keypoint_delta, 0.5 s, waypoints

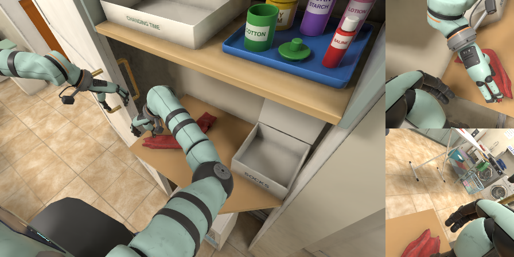R -222 587 447, 0 100 0, -98 0 18, 46, tips 12 10 104, 18 69 105, 3 68 105. L -299 477 494, 0 100 0, -92 0 -39, 42, tips 12 -12 105, 17 -67 105, 3 -67 105. Base. Camera 1511, -7 78 62, 100 9 0

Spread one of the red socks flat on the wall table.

R491502498505500503494500494t500500500i500500500m500500500 L500500500495500498503500502t500500499m500500500 B500500500
